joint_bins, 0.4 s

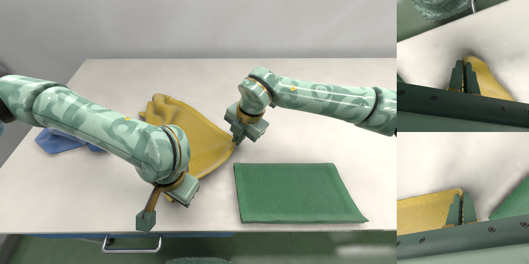R joints 88 35 -88 105 -135 102 85, 492 -126 830, 3 4 -100, -73 -68 -5, 4. L joints 98 22 -102 133 109 -99 112, 313 56 847, 0 -1 -100, 52 86 -1, 4. Torso joints 243. Base. Head 0 52. Camera 183 0 1270, 62 0 -79, 0 -100 0

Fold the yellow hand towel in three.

145 123 129 124 138 146 120 0 136 135 139 128 146 122 81 0 128 128 128 128 128 128
